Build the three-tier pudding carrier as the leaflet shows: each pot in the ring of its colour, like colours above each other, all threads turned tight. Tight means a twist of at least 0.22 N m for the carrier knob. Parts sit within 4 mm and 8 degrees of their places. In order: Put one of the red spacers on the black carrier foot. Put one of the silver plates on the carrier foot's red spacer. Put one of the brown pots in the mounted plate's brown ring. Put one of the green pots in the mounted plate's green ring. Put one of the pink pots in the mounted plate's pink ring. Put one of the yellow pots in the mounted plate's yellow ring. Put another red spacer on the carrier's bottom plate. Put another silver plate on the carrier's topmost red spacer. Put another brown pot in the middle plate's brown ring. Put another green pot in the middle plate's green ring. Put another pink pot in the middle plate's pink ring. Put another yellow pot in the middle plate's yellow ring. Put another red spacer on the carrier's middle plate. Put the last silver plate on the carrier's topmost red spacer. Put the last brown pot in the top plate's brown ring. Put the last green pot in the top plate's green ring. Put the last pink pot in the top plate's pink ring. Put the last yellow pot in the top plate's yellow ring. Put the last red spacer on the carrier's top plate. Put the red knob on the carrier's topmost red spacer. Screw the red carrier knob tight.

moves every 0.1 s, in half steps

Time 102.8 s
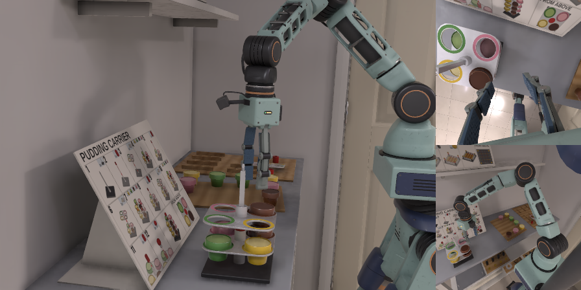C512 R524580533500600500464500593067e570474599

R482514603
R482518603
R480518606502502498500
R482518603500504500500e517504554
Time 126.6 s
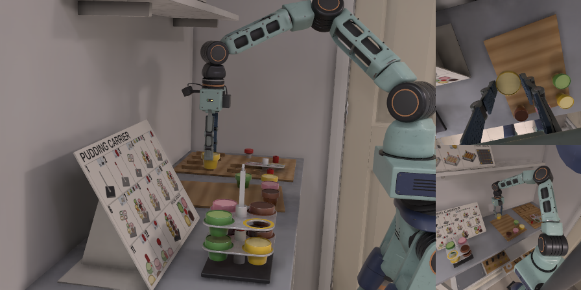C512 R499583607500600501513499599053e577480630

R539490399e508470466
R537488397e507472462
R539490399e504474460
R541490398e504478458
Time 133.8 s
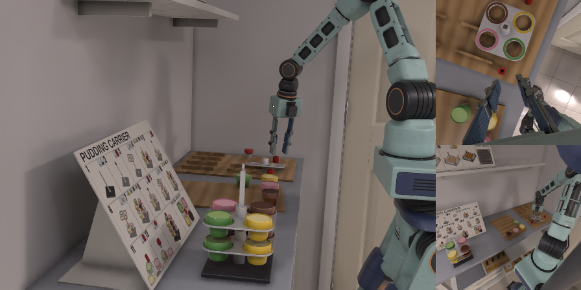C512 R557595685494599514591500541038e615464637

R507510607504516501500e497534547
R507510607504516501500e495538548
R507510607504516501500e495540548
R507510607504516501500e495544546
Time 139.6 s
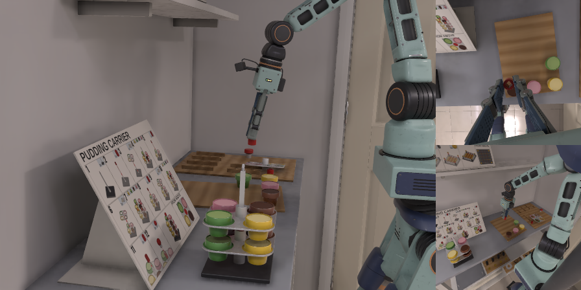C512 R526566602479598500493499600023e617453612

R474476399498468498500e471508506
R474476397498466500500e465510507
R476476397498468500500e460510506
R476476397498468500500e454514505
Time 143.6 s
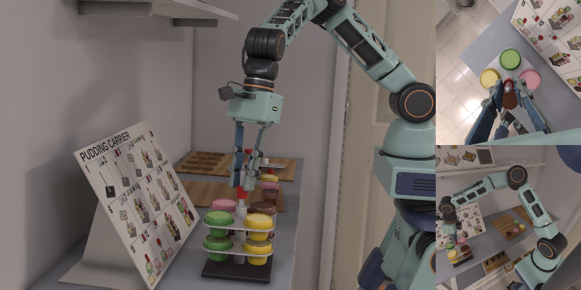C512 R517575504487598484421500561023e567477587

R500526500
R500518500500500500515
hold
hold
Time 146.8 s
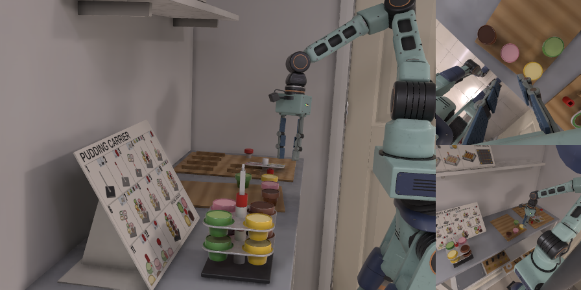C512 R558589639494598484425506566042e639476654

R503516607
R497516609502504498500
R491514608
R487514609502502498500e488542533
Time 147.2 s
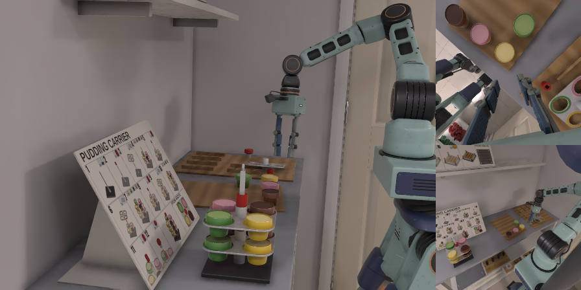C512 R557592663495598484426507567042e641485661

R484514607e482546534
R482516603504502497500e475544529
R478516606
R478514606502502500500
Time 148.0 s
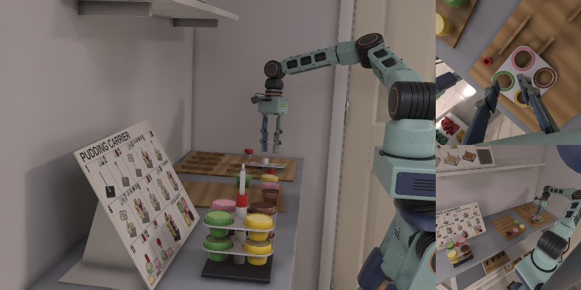C512 R550599708497599483428510569042e626508674

R486510562504502499500e461534508
R490506541
R494500520
hold
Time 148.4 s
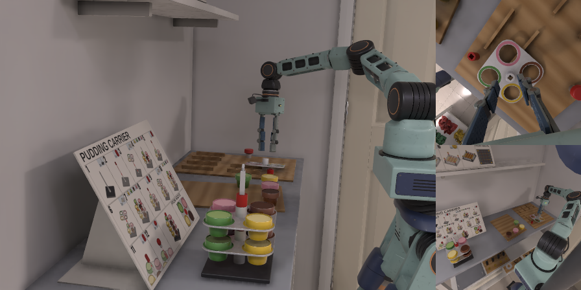C512 R549600716498599484428509569042e619513675

hold
R498500500
R498500500
R498506498
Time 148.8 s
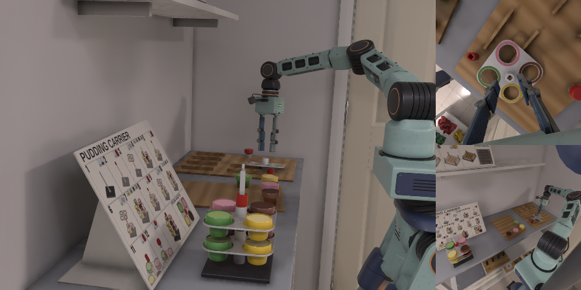C512 R548600716498599485428509569042e619513675

R495520495496502503500
R495534495
R498542498
R498540498498500500500
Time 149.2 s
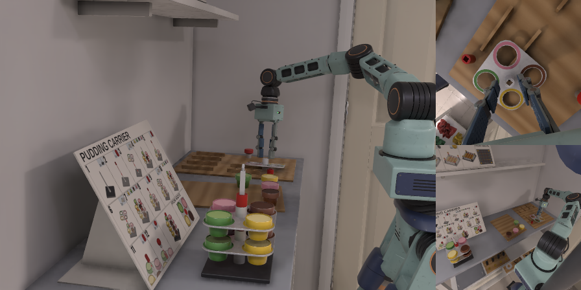C512 R548608715496598483429509570042e619517676

R498532498
R500518500
R502506502
hold
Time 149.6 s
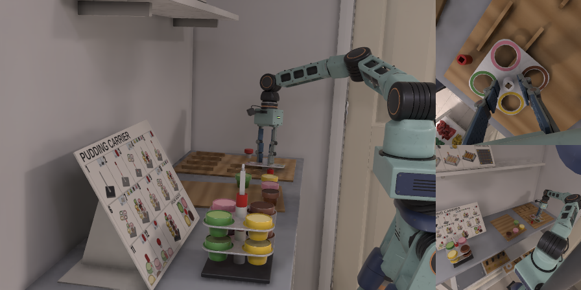C512 R548611715496598482429510570042e618519676

R500500500
R500500500500500502471
hold
R500500500500500500500
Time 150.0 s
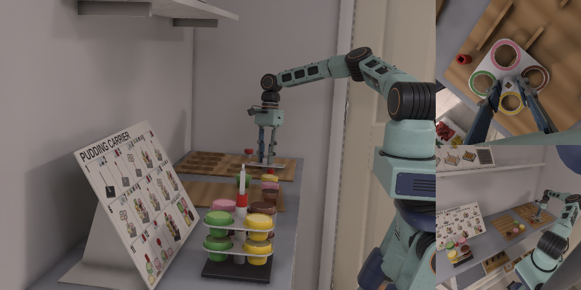C512 R548611715495598483429509570029e619519676

hold
hold
hold
R500488498
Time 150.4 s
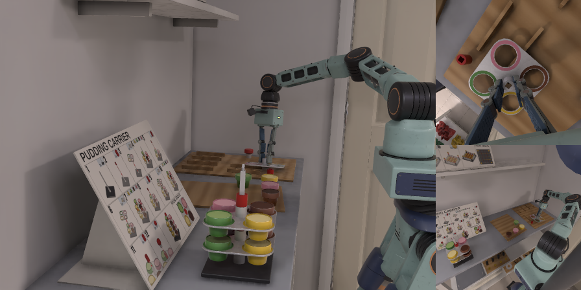C512 R548611715496598482429509570023e619519676

R499470494500502500500
R499448476502506500500e521460492
R500432449504510497500e532440486
R498430425504514497500
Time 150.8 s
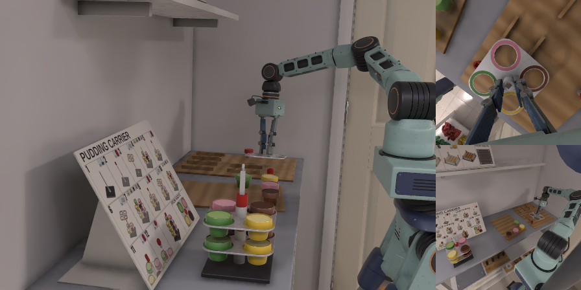C512 R547599707496599485433508574023e623510675

R498444409502518498500
R499458400502522498500
R498466396501522496500e518432466
R498472394501522496500e510440466
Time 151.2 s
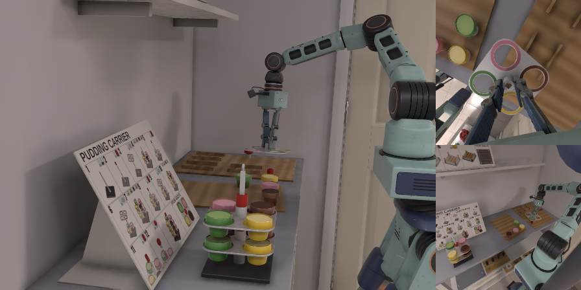C512 R547590685496599489446507584023e629493667

R497476393501522496500e504438458
R497476393501522496500e497438454
R497474391501522496500e490440451
R497474393503522495500e488444449
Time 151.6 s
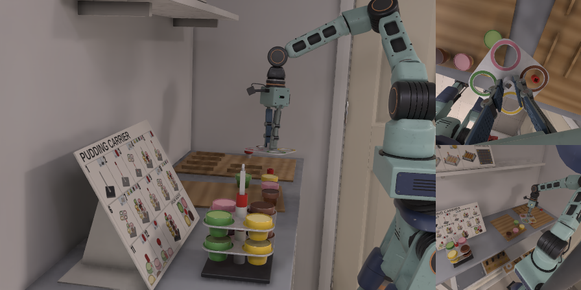C512 R547585661497600492462506592023e628479657

R497474393503522495500e486448448
R497474393501522496500
R497476393501522496500
R498476394501522496500
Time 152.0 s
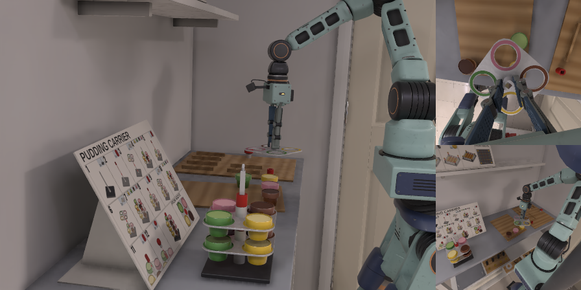C512 R547580638499600495479504598023e624468644

R497474393499522496500e479462443
R499474390499522494500e479468445
R499474390501522494500e478472441
R497474391501522494500e478474441
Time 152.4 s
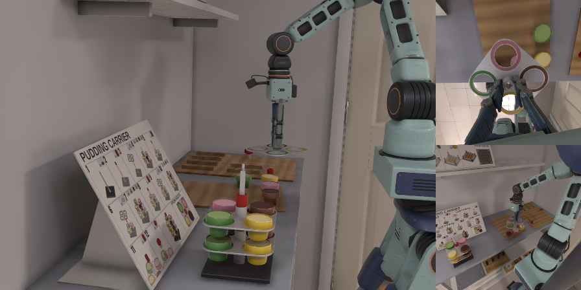C512 R546574614503600497496503600023e619460630

R497474393499522496500e479478443
R499474392499522496500e481480447
R499474392499522496500e480486451
R497474393499522496500
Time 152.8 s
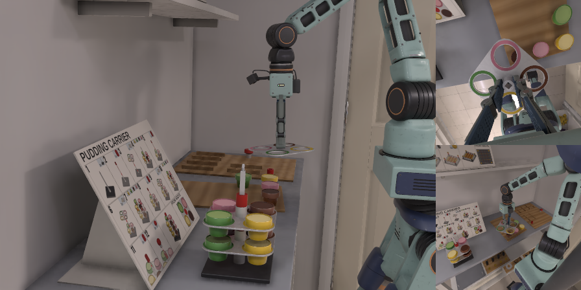C512 R546569591506600497513502599023e615455617

R499474392499522496500
R502474394500522498500
R502472394498524498500e485496464
R502472396498526500500e484498469
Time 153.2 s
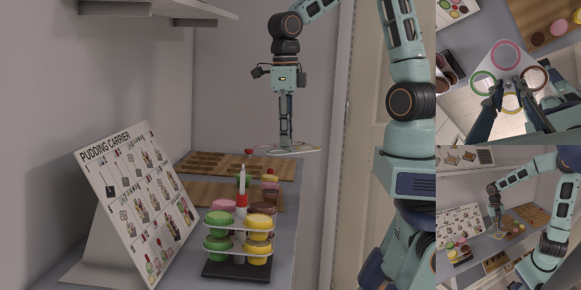C512 R546563567507600496531501595023e611453607

R502472396500526502500e483498467
R506470393500526502500e483500467
R506470395501526504500e481502467
R506468395501528504500e477502468
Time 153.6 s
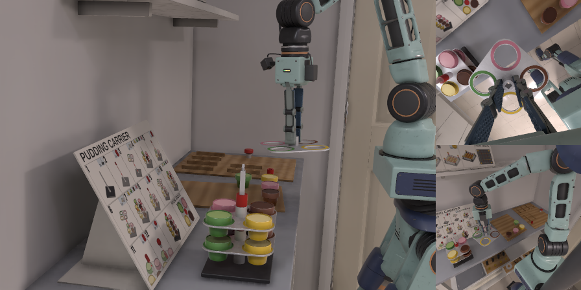C512 R548557544504600498550500587023e607453599

R508468395501528504500e471506467
R507470399501528506500e467508466
R507472409503526506500e465510466
R508476425501520504500
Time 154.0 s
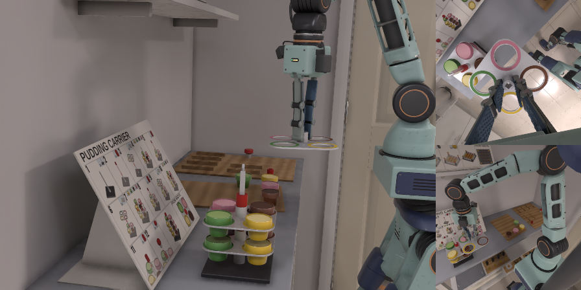C512 R549550523501600500566499575023e600455592

R505484450500514502500
R501490473
R500496490
hold
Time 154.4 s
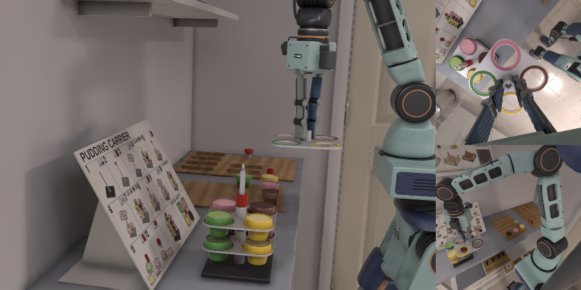C512 R549549517500600500569500572023e596456588

hold
hold
R482502493500502500500
R460504483
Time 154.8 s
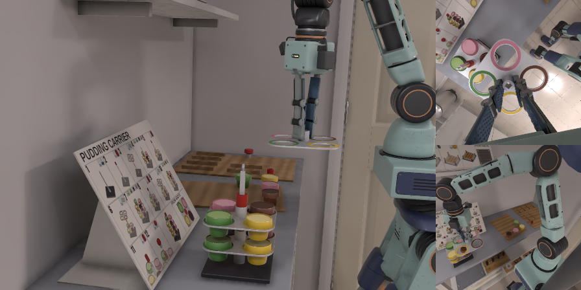C512 R547549517500600500570500572023e595457588

R433508472500500500500
R414508466
R403510462
R402512460500500502500e425562460
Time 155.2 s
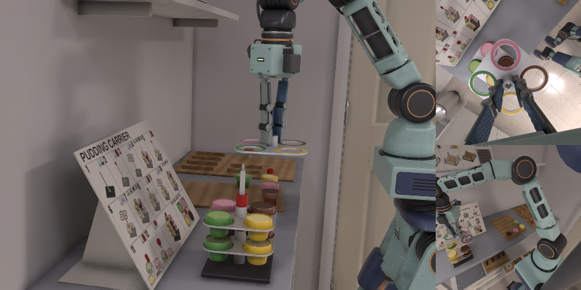C512 R528551509501600501570499572023e579466581

R415518464e437560459
R433526472e455548466
R462530485e474528483
R487534494e489512498
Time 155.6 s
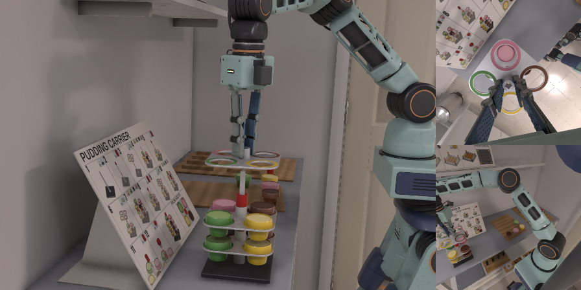C512 R516558504500600501570499572023e568478574

R498532500
R500526502
R500520502
R500514500
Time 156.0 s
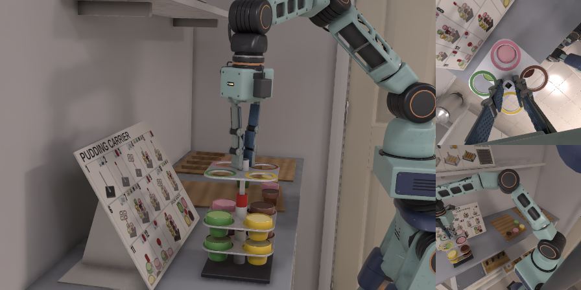C512 R516563504500600501570500572023e567479574

R500508500
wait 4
R500498502
hold
hold
R500514502
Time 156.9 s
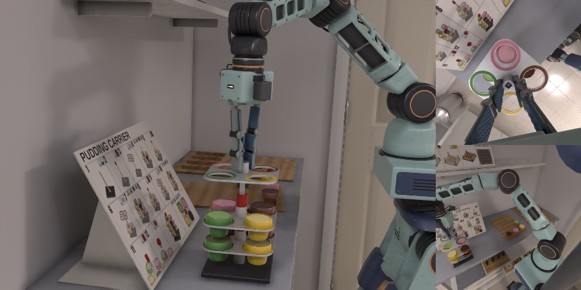C512 R516564504500600501569500572023e566479574

R500530502
R500540502
R500540502
R498532502
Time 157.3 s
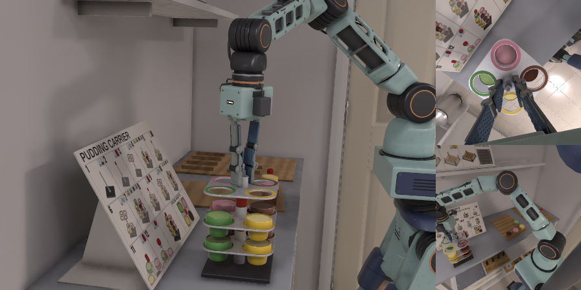C512 R516573504500600501569500572023e565481574

R498522502500500500519
hold
R500504500
hold
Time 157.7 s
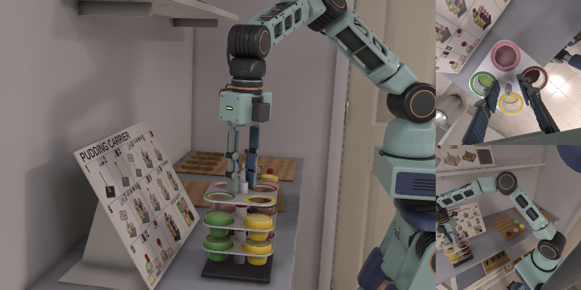C512 R516575504500600501569500572043e564482574

R500498500
R490488510
R478478525e497500517
R471472550500498500500e499494535
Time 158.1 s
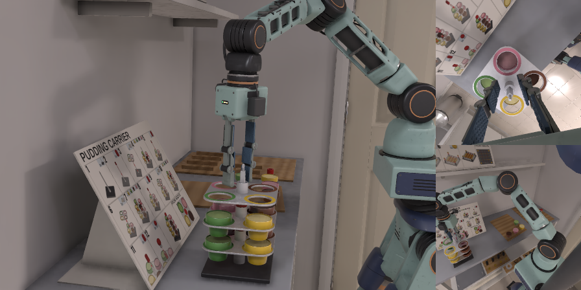C512 R513572508500600501569500572043e564481575

R471472573500494500500e505484548
R493486587500488500500e516472560
R515508595500484500500e526466570
R529522596500482500500e532468569
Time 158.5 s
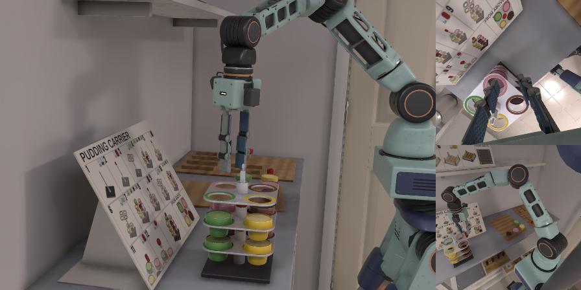C512 R513570527499600500562500578043e568476588

R535526593502482500525e535470564
R536528591502482498500
R534528591502482498500
R535526593500482498500
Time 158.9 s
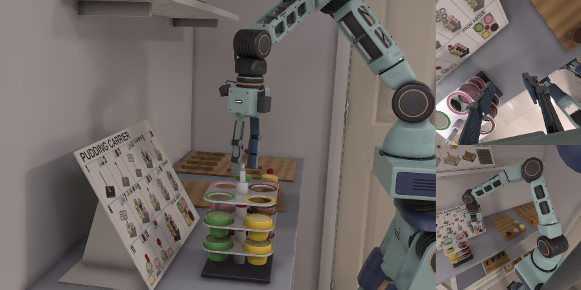C512 R521577548499600500550500586067e576469602

R535526593500482498500e539484553
R535528593502480500500e537488552
R535528593502480500500e538488550
R537528593502482498500e539490545
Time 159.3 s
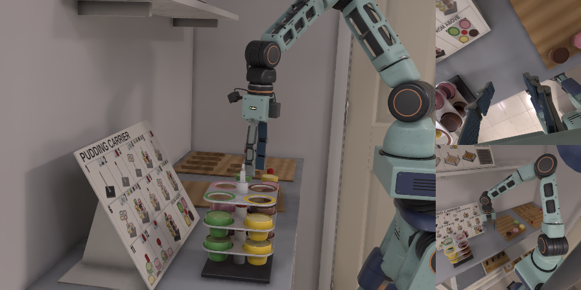C512 R529582568499600500537500593068e586465614

R535528593502482498500e539494543
R535528593502482498500e541496543
R535526595500482498500e541496543
R535526593502482498500e539500543
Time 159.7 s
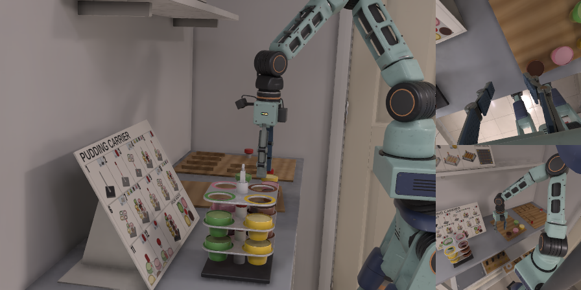C512 R536588589500600499524501597068e595464624

R534530591502482500500e535504542
R532538579502484500500
R524542562502488500500
R514538538
